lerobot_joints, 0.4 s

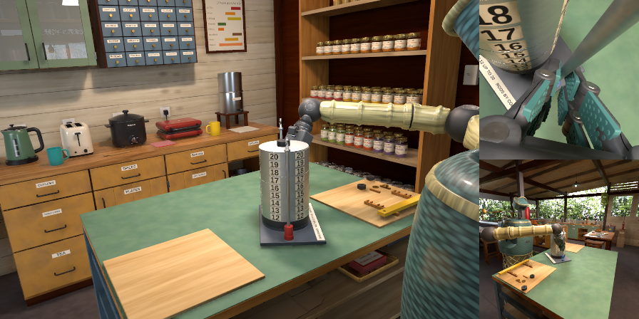R joints 103 37 86 86 -51 -75 -58, 811 -48 148, -13 55 -83, 97 24 0, 9. Torso joints 537. Camera -212 561 529, 88 -38 -27, -41 -91 -6
{"j1.pos": 102.8, "j2.pos": 37.2, "j3.pos": 85.6, "j4.pos": 85.6, "j5.pos": -51.4, "j6.pos": -74.9, "j7.pos": -58.2, "grip.pos": 8, "t1.pos": 537.1}

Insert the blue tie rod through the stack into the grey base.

{"j1.pos": 102.3, "j2.pos": 37.3, "j3.pos": 85.2, "j4.pos": 85.7, "j5.pos": -51.5, "j6.pos": -74.3, "j7.pos": -58.5, "grip.pos": 0, "t1.pos": 537.1}
